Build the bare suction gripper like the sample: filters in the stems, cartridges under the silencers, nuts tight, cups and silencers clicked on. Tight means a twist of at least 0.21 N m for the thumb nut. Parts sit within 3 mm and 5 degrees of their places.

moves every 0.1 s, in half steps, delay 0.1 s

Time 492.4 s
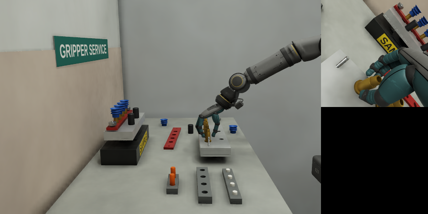C511 R543577524496600501401496509028t513518604i521559605m506559605e639500501

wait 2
Ri499500500
hold
R498498500
R498496500
R500488500
R500478502
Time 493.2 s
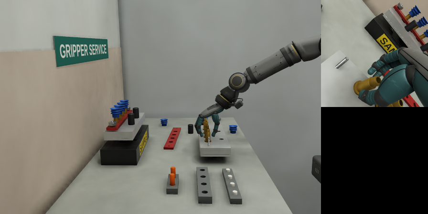C511 R543577523496600501401496509029t513519604i520560605m506560605e639500500

R500464502
R500454502
R500458500
R500476500
hold
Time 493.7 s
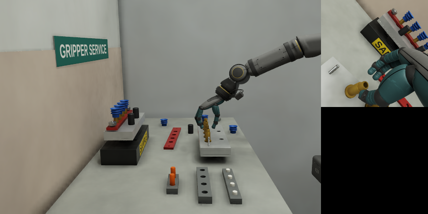C511 R543569523496600501401496509029t513519604i520560605m506560605e642499499

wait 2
Rt500499501i500501501
Rt500493501i499508502m499492495
Rt500483501i497518501m499480480
Rt500476499i495523499m499479468
Rt500477498i495520497m501487468
Ri496512497m501495480
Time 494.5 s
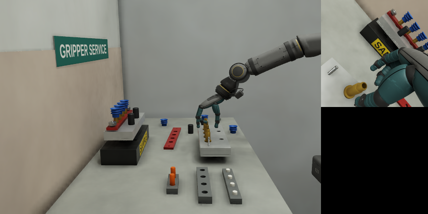C511 R543569524496600501401496509048t513500605i516581606m504539580e642499499

Rm501498488
Rm500499494
Rm500500496
R500496494t500508500i499494501
R503492484t500512497i499489498
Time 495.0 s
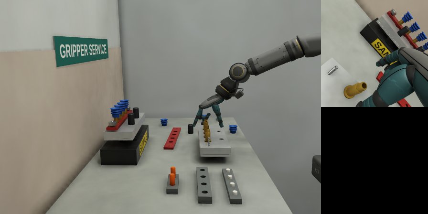C511 R543569524496600501401496509061t513490603i513589604m505537563e642499499

R507496466500500502500t500515491i500489495
R510506450t500513487i500488488
R513520430t500511490i500489489
R515530415498500502500t501511494i501490492
R518540405t501510498i501490497
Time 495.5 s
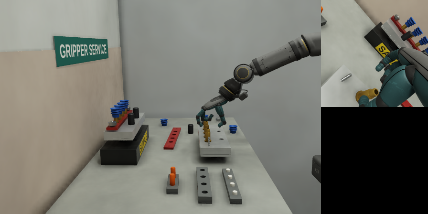C511 R545570513495600501401495509030t513511592i513568593m505537562e646497496

R520546399t501511499i501490499
R518550399500500502500t500505500i500498500
R518554401t500500499i500499499m500500499
R515554413t500497500i501496500m500499500
R515550427t500499500m500499500
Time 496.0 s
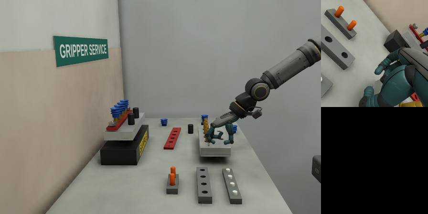C511 R549581490493600501401493509016t514520590i514561591m505537562e646497489

R510544444498500502500t500503500m500500501
R507538462t501504500i500498500
R505526478t501504500
R502514492t500501499i500498499m500500499
Rt500501500i500499500
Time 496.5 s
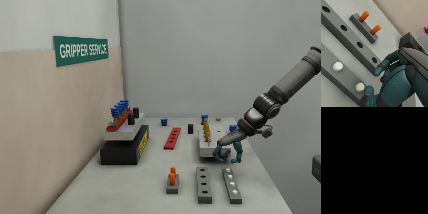C511 R551590479492600500401492509011t514522591i515555591m505536563e644498483

Rt500499500i500499500
Rt500502499i500497499m500500499
Rt500500499i500499500m500500501
Rt500501500i500501500
Ri500502501
R500500502
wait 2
R500510504
R500520504
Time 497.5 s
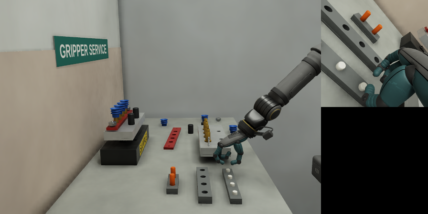C511 R551590479492600500401492510009t514524590i515555592m505536563e643498483

R502528504
R500526502
R500522502
R498514502
R500508500
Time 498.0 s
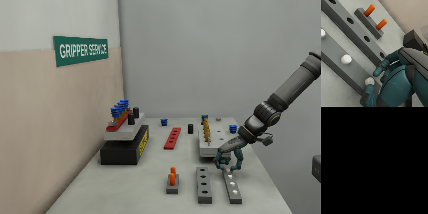C511 R552596480493600501401493509009t514524590i515555592m505536563e641500480

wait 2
Rt501500501
hold
Rt501502501i500497500
Rt500504501i500495500
R498502502i500495500
